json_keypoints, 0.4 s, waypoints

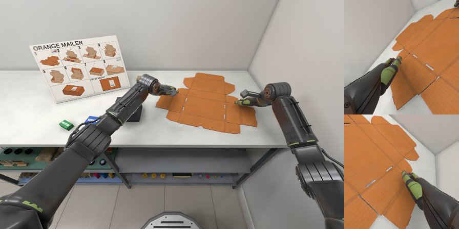R 581 -374 811, -17 2 -98, 98 -9 -18, 29, tips 55 104 74, 26 143 97, 4 154 102, -17 145 97, -40 121 88. L 675 32 821, 5 -2 -100, -90 42 -6, 29, tips 55 -104 74, 26 -143 97, 5 -153 102, -18 -145 97, -40 -121 88. Base. Head 0 47. Camera 104 -2 1337, 68 0 -73, 0 -100 0
{"right": {"points": [601.9, -376.3, 928.9, 556.8, -371.4, 815.1, 605.2, -375.6, 806.4], "thumb": [55.1, 104.0, 74.0], "index": [26.5, 143.0, 96.6], "middle": [4.2, 153.6, 101.6], "ring": [-17.4, 144.8, 96.9], "little": [-39.5, 120.8, 88.0]}, "left": {"points": [668.2, 34.0, 941.2, 652.4, 42.3, 820.0, 697.0, 21.5, 822.8], "thumb": [55.2, -103.8, 74.2], "index": [26.5, -143.0, 96.6], "middle": [4.7, -153.0, 102.4], "ring": [-17.6, -144.9, 97.0], "little": [-39.6, -121.0, 87.7]}, "base": [0.0, 0.0, 0.000], "head": [0.000, 0.819]}

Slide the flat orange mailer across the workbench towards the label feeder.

{"right": {"points": [601.8, -376.3, 920.3, 556.6, -371.5, 806.5, 605.0, -375.7, 797.9], "thumb": [55.9, 104.4, 74.5], "index": [26.5, 143.8, 96.3], "middle": [4.1, 153.6, 101.5], "ring": [-17.4, 145.1, 96.6], "little": [-39.7, 123.1, 85.0]}, "left": {"points": [682.4, 19.7, 899.9, 668.2, 27.3, 778.5, 712.1, 5.8, 781.9], "thumb": [55.2, -103.7, 74.2], "index": [26.5, -143.8, 96.3], "middle": [4.8, -153.1, 102.4], "ring": [-17.4, -145.0, 97.8], "little": [-39.7, -123.1, 85.0]}, "base": [-0.1, -0.1, 0.000]}
